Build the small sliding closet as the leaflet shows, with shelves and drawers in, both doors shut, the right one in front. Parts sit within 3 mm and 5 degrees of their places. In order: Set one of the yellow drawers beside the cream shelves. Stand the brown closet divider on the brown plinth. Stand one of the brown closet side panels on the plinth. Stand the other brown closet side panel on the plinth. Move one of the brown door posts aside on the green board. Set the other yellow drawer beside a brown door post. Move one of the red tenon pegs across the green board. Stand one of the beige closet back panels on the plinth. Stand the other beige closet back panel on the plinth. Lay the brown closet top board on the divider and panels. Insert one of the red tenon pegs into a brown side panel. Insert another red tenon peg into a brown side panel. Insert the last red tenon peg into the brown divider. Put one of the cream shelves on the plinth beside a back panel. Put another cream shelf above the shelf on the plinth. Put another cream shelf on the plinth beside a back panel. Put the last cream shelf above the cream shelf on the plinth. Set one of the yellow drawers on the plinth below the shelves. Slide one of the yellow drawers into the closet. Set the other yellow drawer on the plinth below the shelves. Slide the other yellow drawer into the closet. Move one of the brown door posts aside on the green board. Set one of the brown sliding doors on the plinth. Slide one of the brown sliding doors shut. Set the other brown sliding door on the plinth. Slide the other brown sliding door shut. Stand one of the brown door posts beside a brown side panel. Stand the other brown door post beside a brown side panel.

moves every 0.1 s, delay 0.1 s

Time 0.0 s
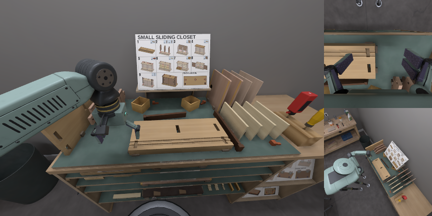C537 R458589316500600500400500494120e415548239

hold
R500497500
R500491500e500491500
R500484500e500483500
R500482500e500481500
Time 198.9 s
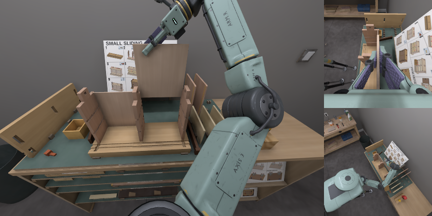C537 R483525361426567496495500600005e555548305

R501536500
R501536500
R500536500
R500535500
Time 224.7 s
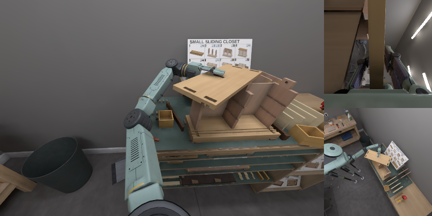C537 R562551372582501443501400499034e472586334

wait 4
R500501500
hold
hold
hold
R495499504
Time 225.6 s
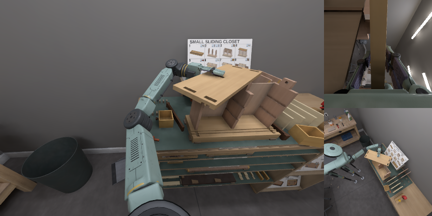C537 R562551372582501443501400499034e472587334

R488499509
R478499515500499500500
R470499520
R466497524
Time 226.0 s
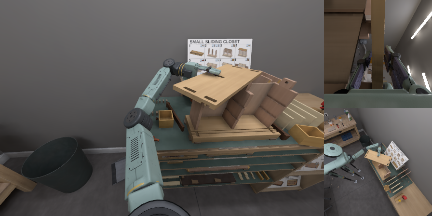C537 R555551376582501443501400500034e472584334

R467493524501500500510
R474480517502498499500
R482467509502496497500
R491459501504492494500
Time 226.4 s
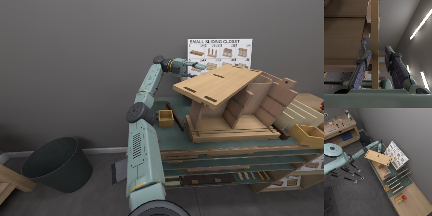C537 R542544385584500446499400498044e476575334

R498456496505488491500
R500456492506485489500
R500456491506485488500
R500455491506485488500
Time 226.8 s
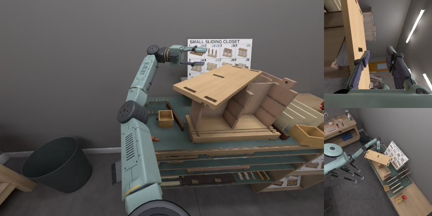C537 R541525382592492463486402488044e463576331

R501456492506485488500
R501458492505485488500
R500461493505487489500
R500470494504490491500
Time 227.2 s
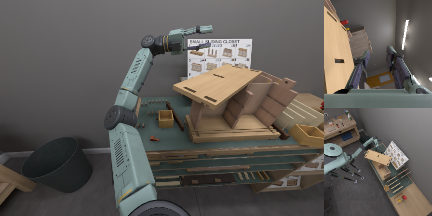C537 R542507379596479481475406476044e455577327

R500480496503493494500
R499492499
R499497500
hold
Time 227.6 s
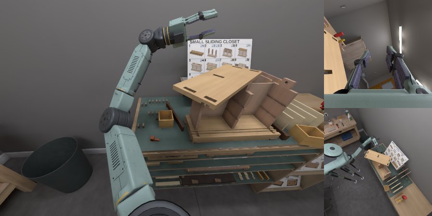C537 R541502378596475486472408471044e453577326

hold
B499500500
B493499500
B482496500
R501499498 B468493500
